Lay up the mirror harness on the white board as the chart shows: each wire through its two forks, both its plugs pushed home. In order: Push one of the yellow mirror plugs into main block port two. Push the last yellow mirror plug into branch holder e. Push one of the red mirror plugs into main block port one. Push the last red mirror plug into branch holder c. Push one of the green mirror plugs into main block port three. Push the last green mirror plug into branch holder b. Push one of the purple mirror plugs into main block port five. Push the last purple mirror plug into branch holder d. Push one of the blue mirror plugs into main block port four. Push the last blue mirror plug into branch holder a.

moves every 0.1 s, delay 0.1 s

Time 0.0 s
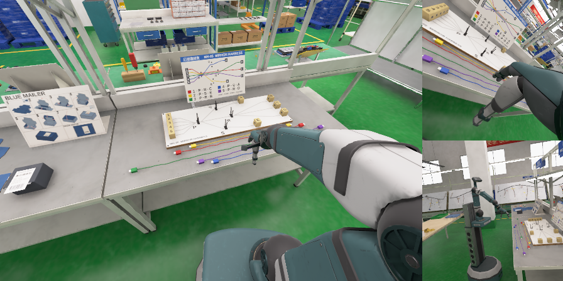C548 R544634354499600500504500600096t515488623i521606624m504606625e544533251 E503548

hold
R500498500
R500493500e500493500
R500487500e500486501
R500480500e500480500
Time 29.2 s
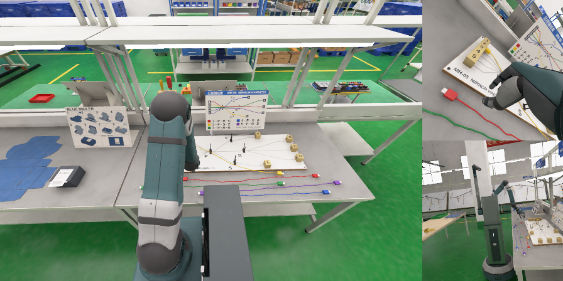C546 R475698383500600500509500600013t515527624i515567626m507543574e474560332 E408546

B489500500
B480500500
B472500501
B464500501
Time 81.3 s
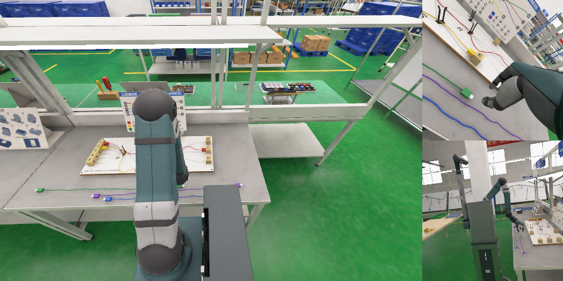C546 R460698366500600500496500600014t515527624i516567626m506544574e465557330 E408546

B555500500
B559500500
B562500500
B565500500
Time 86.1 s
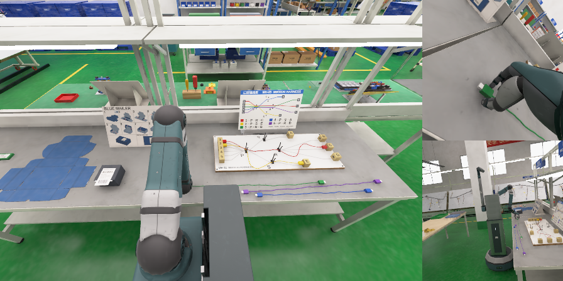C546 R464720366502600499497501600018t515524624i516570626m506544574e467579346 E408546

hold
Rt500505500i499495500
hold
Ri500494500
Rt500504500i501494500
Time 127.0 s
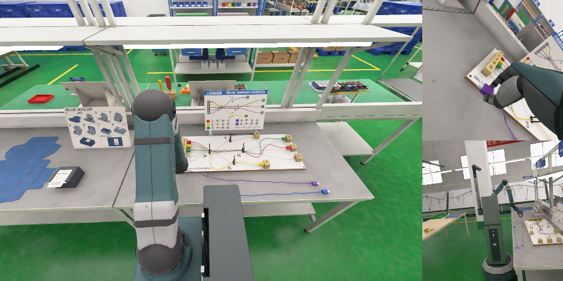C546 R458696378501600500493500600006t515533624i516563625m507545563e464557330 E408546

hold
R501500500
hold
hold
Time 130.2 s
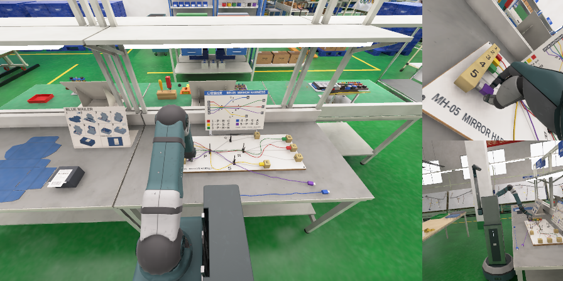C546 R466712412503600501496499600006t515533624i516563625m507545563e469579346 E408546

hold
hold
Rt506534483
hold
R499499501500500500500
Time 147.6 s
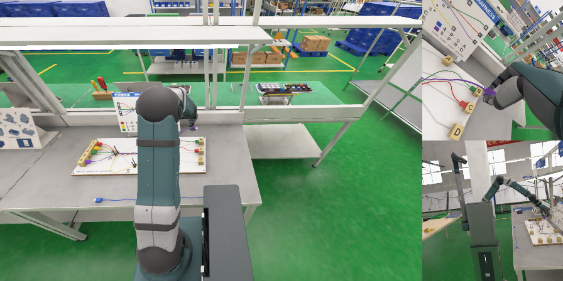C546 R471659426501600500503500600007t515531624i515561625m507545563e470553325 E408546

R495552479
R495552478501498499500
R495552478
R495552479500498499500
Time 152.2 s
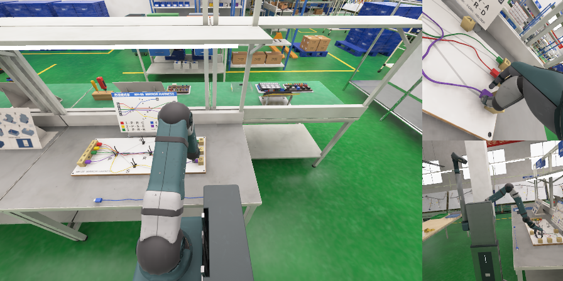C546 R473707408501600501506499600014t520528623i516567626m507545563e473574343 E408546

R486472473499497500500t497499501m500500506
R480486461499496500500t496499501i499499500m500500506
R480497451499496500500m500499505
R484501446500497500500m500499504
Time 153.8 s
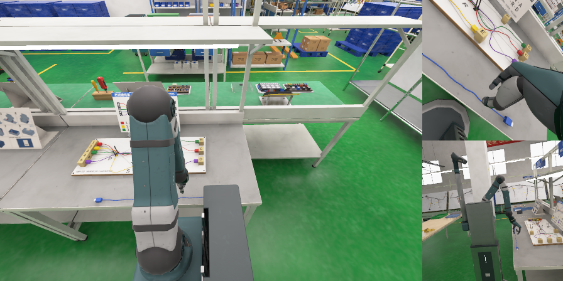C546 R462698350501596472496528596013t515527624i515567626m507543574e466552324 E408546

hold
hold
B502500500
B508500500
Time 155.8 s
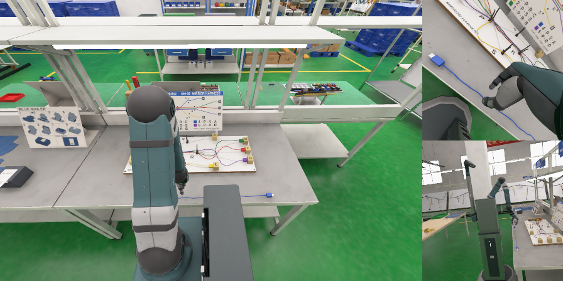C546 R462698349501595470496530595013t515527624i515567626m507543574e467552324 E408546

B557500500
B551500500
B544500500
B536500501
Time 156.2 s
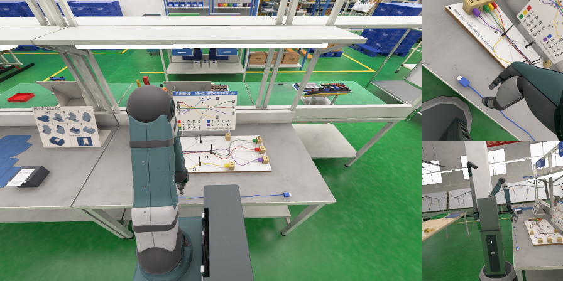C546 R462698349501595470496530595013t515527624i515567626m507543574e467552324 E408546

B527500501
B518500500
B510500499
hold
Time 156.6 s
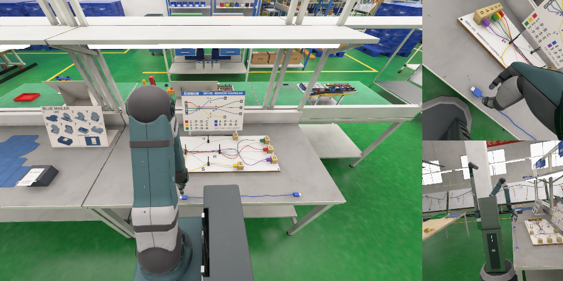C546 R462698349501595470496530595013t515527624i515567626m507543574e467552324 E408546

hold
R501502500t500499500i500501499
R502510500502500500500t500497500i500504499
R503520500505500500500
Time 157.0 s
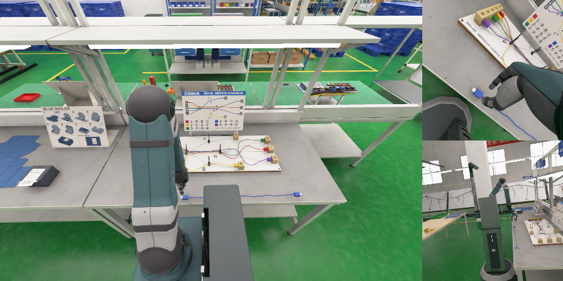C546 R462698349501595470496530595014t515526624i515567626m507543574e466552324 E408546

R505528499508500500500
R506532499509500499500
R504531498511500499500
R502527498512500500500
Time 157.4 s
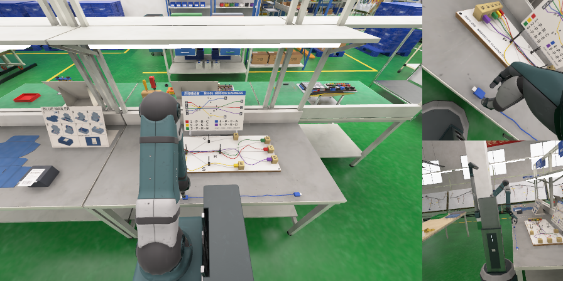C546 R463709349502598479497521598018t515524624i515571625m507543574e467563335 E408546

R501521498512500500500
R500515498510500500500
R500510498508500500500
R500507499506500500500
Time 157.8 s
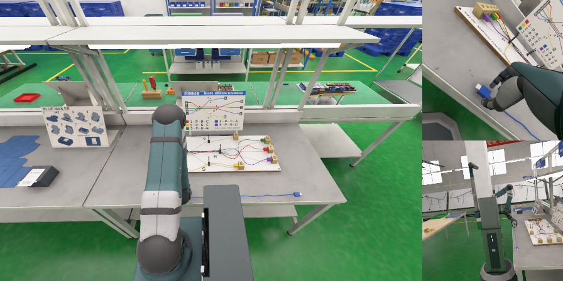C546 R464718349502600495496505600018t515524624i515571625m507543574e467578346 E408546

hold
hold
hold
Rt500505500i500497500
hold
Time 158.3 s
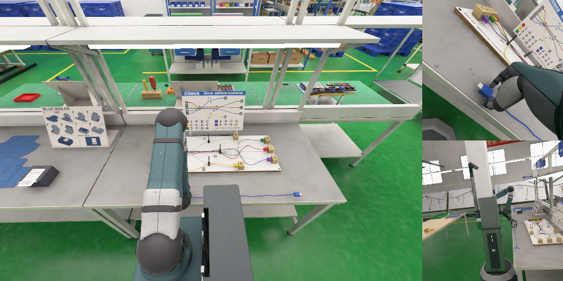C546 R464720349502600500496500600018t515524624i515571625m507543574e467583348 E408546

Rt500505500i500497500
Rt500504500i500497500
Rt500503500i500497500
Rt500503500i500497500
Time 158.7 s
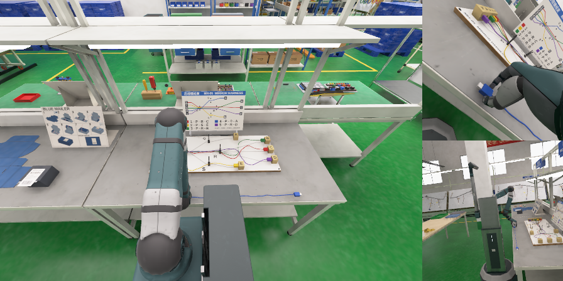C546 R464720349502600500496500600011t515529624i515567625m507543574e467583348 E408546

Rt500503500i500497500
Rt499500500i500501500
Rt501513496i502487496m500500499
Rt503527489i504474490m500500497
Rt504535483i506466484
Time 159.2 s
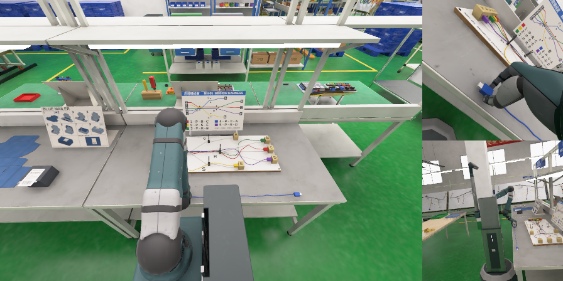C546 R464720349502600500496500600007t515532624i516565625m507543573e467583348 E408546

Rm500500497
Ri506466484m500500497
Rm500500497
Ri506466483m500500497
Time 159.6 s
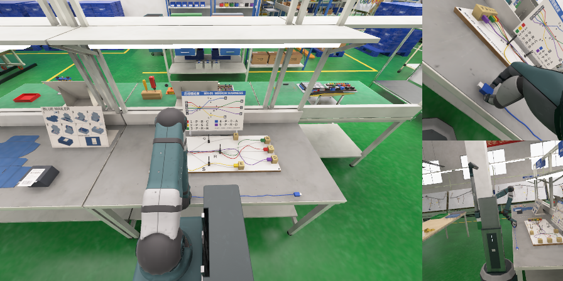C546 R464720349502600500496500600005t515534623i516564625m507543569e467583348 E408546

hold
R500499500t505533484m500500497
R500495500496500500500
R500489502492500500500
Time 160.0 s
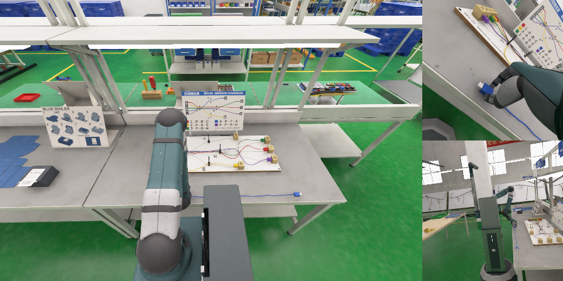C546 R464719349502600500496500600005t515534623i516564625m507543566e467583348 E408546

R500479506491500500500m500501498
R500473511493500500500
R500474518500500500500
R500479523507501500500
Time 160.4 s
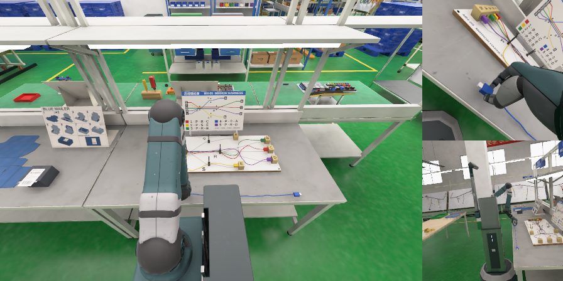C546 R464712351502599489497511599005t515534624i516564625m507544563e468569340 E408546

R499484525508501501500
R499485526507501501500
R500483532
R500480537
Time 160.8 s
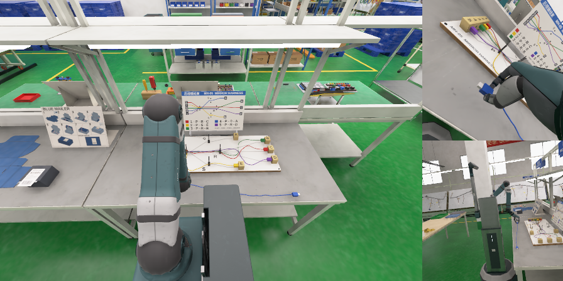C546 R464704362501600498498502600005t515534624i516564625m507544563e468563335 E408546

R500481537
R499484530501501501500
R500491517
R500496507
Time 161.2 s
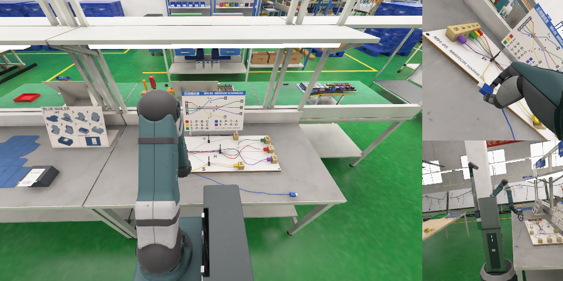C546 R464697376501600500498500600005t515534624i516564625m507544563e468558330 E408546

hold
hold
B502500501
B509500500
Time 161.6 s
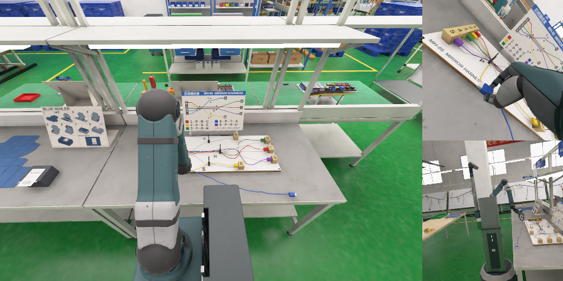C546 R464696378500600500499500600005t515534624i516564625m507544563e468557330 E408546

B522500500
B536500499
R498500500 B549500499
B557500498
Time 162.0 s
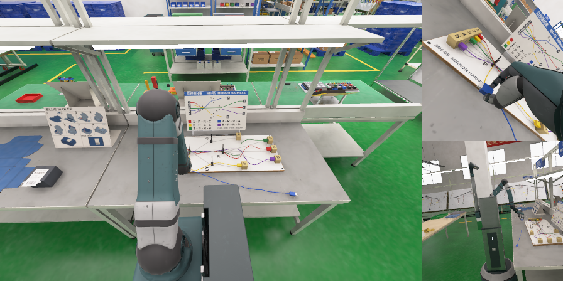C546 R463696378500600500499500600005t515534624i516564625m507544563e467557330 E408546

B561500497
B559500497
B553500498
B543500498
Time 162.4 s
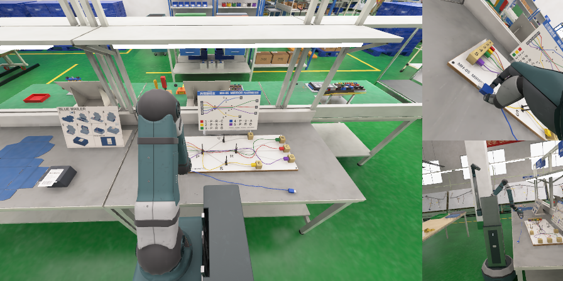C546 R464696378500600500499500600005t515534624i516564625m507544563e468557330 E408546

B529500499
B514500499
hold
hold
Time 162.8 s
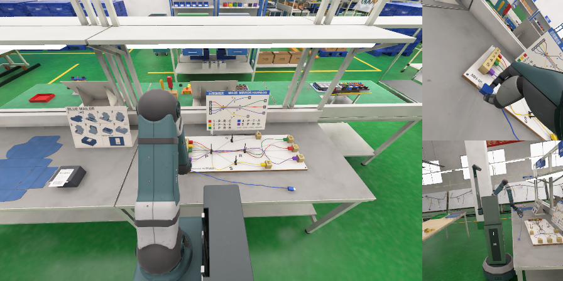C546 R464696378501600500499500600005t515534624i516564625m507544563e469557330 E408546

hold
hold
hold
hold
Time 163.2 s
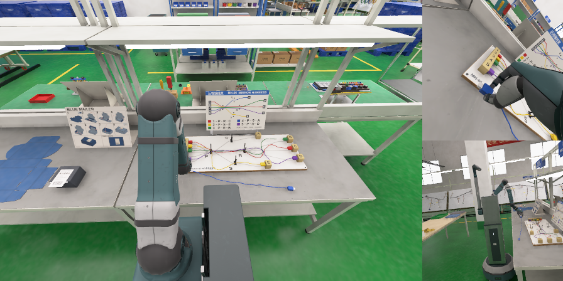C546 R464696378500600500499500600005t515534624i516564625m507544563e468557330 E408546

hold
hold
R506500513500501500500
R513500527500503500500
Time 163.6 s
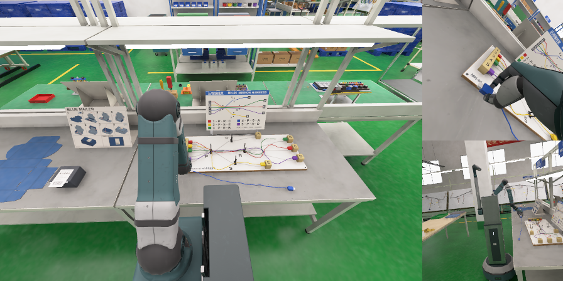C546 R464696378500600500499500600005t515534624i516564625m507544563e468557330 E408546

R519500539500504500500
R523500546500504499500
R525500549501504499500
R525500549501504499500
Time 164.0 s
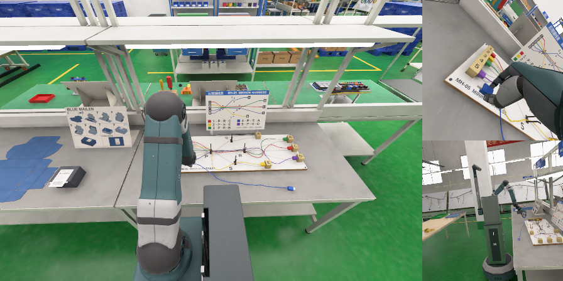C546 R471696393501600500504500600005t515534624i516564625m507544563e471561333 E408546

R525500550501503499500
R525500550501503499500
R525500549501503499500t506533484m500501499
R524501546501503499500
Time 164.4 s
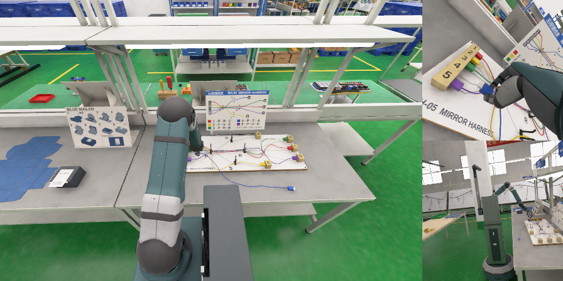C546 R481696414502600500509499600005t515534624i516564625m507544563e476568339 E408546

R521503540
R515508532
R508518520
R500526508
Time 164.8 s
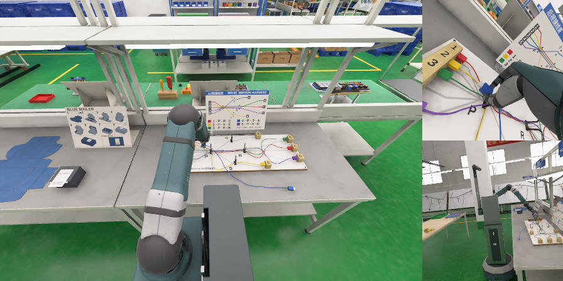C546 R489698431503600500512499599006t517534624i516564625m507545562e479578345 E408546

R490524496501498500500
R480515486501497500500
R470506478501495500500
R464502474500494500500
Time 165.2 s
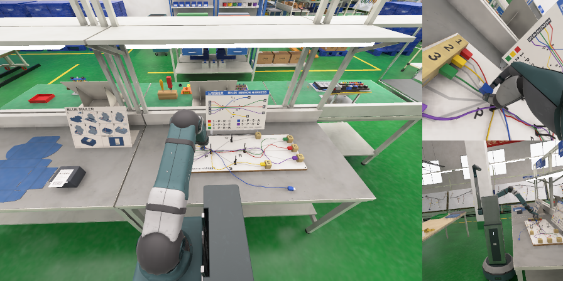C546 R485707430503600501509499600006t518534624i516564625m507545562e478584348 E408546

R465506478500494500500
R470510486500495500500
R476510493500496500500
R482507498500497500500t502533484
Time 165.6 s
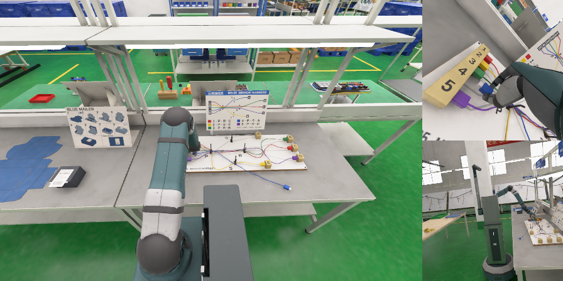C546 R472710422503600502501498600006t518534624i516564625m507545562e472581348 E408546

R490504499
hold
R499500500
hold
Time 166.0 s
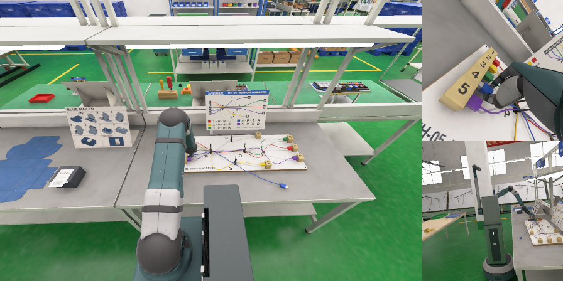C546 R468712421503600502498498600006t517534624i516564625m507545562e470583348 E408546

hold
hold
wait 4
R500500499
R500499498
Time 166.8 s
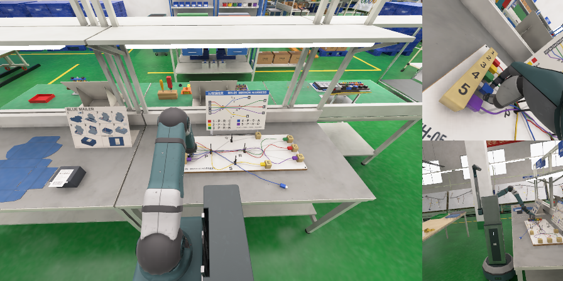C546 R467712421503600502498498600006t517534624i516564625m507545562e469583348 E408546

R498499498
R497500499500499500500
R495500500
R495500500
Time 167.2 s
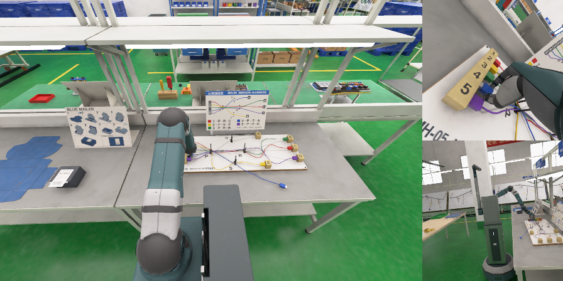C546 R467712421503600502498498600006t517534624i516564625m507545562e469582348 E408546

hold
hold
R495500499500499500500
R493501498
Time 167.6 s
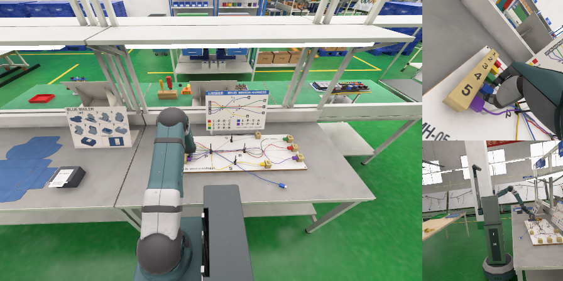C546 R466711421502600502497498600006t516534624i515564625m507545562e469582348 E408546

R491501497499498500500
R490502496499498500500
R489502495500498500500
R488502493500498500500
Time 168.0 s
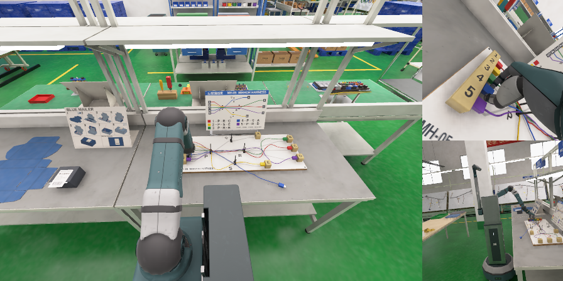C546 R463712420503600502496498600006t514535623i515565625m507545562e467582348 E408546

R487502494
R488502494499498500500
R489502493
hold
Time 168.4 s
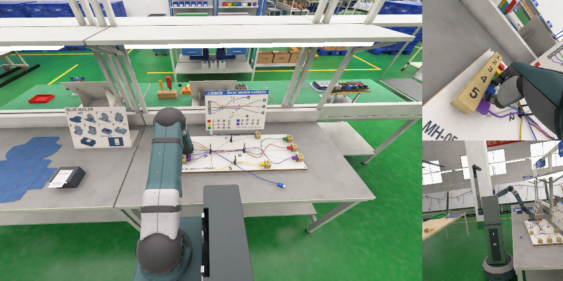C546 R461712419502600503494498600004t511537622i515567625m507545562e466582348 E408546

hold
hold
R498500499499500500500t507523490i506470489
R503499502t502508498i501489498
R503498502499500499500t499499500i500501500
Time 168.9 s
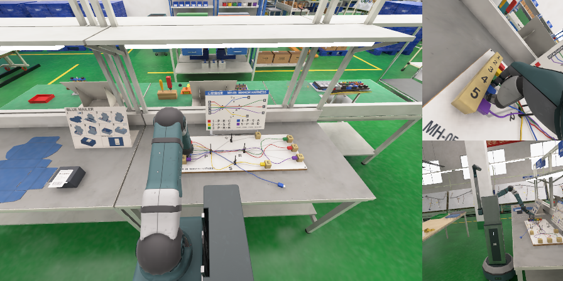C546 R462712420502600502495498600004t511537622i514567625m507545562e466582348 E408546

R502499501t499498500i500504500
R502499501500500500500
R502498501500501500500t500500499
R501490500500501501500
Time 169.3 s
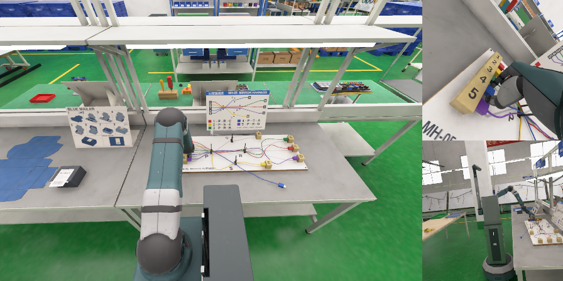C546 R463712420503600502495499600009t510534623i515570625m507545562e467582348 E408546

R501480500500501501500
R503469496499502501500i500499500
R507465491499504502500t501495501i500496500m500499505
R515471480499505502500t503494502m500498507
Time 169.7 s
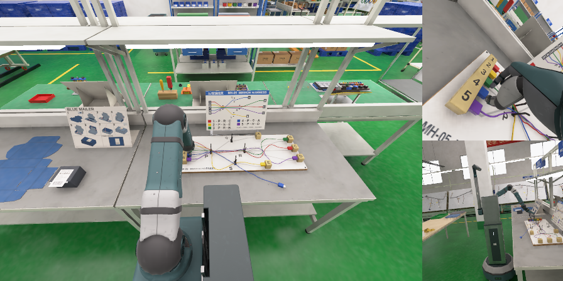C546 R464704420502600501497499600009t510534622i514571625m507545562e468576345 E408546

R523481471499506501500t504494502m500498507
R530491464499507500500m499500505
R533497461500507500500m499500505
R534500458500508500500t501499500m500500502
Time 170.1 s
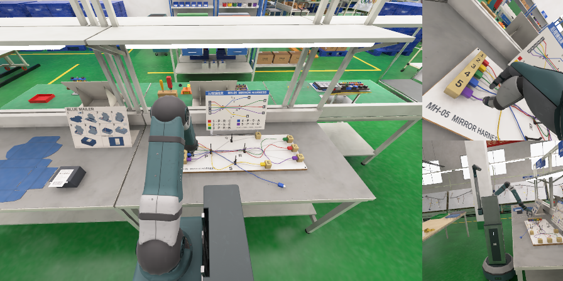C546 R472695409500600501506499600013t514528624i515568625m507543570e472565337 E408546

R532502456499508500500m500500502
R528503455499507500500m500501502
R524504453500507499500
R521505453500507500500
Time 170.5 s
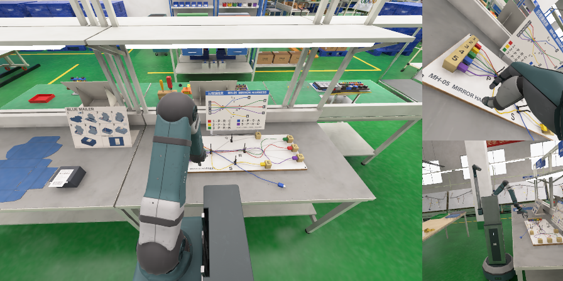C546 R485695391500600501517499599014t515527624i515568625m506543573e479560332 E408546

R519505455499507500500
R516505461499506500500i500499500
R513504469499505500500
R508502482
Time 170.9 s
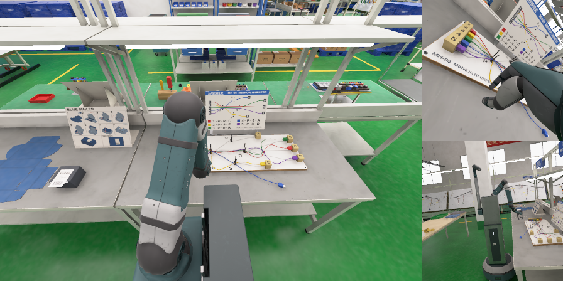C546 R492697373500600501527499596014t515527624i515567626m506544574e484558329 E408546

R504501493
R502500499500500500500
hold
hold
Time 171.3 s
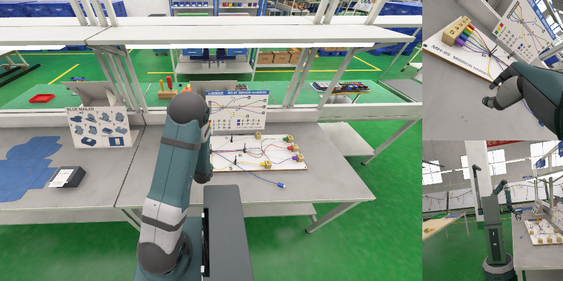C546 R494698368500600500529500596014t515527624i515567626m506544574e486558328 E408546

R500500500500500500500 B495500500
B487500499
B477500499
B467500498
